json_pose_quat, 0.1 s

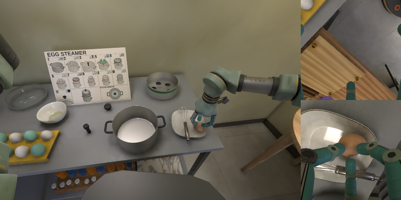R 494 -198 60, 0 -1 -100, -99 14 0, 21, tips 0 -19 147, 16 9 146, -16 9 146. L 165 588 213, 0 0 -100, 0 -100 0, 142, tips 0 82 147, 71 -41 147, -71 -41 147. Base. Head 4 44. Camera 108 7 566, 71 5 -70, 7 -100 0
{"right": {"position": [0.494, -0.198, 0.060], "rotation": [0.002, 0.654, -0.756, 0.002], "gripper": 0.021, "thumb": [0.000, -0.019, 0.147], "index": [0.016, 0.009, 0.146], "middle": [-0.016, 0.009, 0.146]}, "left": {"position": [0.165, 0.588, 0.213], "rotation": [0.001, 1.000, -0.001, -0.001], "gripper": 0.142, "thumb": [0.000, 0.082, 0.147], "index": [0.071, -0.041, 0.147], "middle": [-0.071, -0.041, 0.147]}, "base": [0.000, 0.000, 0.000], "head": [0.071, 0.769]}

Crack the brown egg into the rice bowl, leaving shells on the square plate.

{"right": {"position": [0.494, -0.198, 0.051], "rotation": [0.000, 0.654, -0.756, 0.002], "gripper": 0.022, "index": [0.017, 0.010, 0.147], "middle": [-0.017, 0.010, 0.147]}, "left": {"rotation": [0.000, 1.000, -0.001, -0.001]}}
